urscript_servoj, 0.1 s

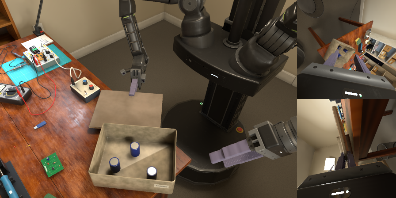R joints 61 65 11 121 88 67 -111, 461 -158 33, 76 65 0, 0 0 -100, 10. L joints 12 16 -22 97 44 56 0, 574 339 258, 51 -52 -68, 65 -28 71, 60. Torso joints 532. Camera 905 426 775, -47 -50 -72, -74 68 1
servoj([1.0639, 1.1377, 0.1989, 2.1133, 1.5273, 1.1649, -1.9373]) # right
rq_move(231) # right
servoj([0.2150, 0.2794, -0.3784, 1.6927, 0.7668, 0.9856, 0.0061]) # left
rq_move(116) # left
set_torso([0.532])

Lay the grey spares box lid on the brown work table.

servoj([1.0743, 1.2102, 0.1895, 2.0483, 1.5100, 1.1653, -1.9451]) # right
rq_move(255) # right
servoj([0.2173, 0.2821, -0.3781, 1.6945, 0.7701, 0.9835, 0.0011]) # left
set_torso([0.534])
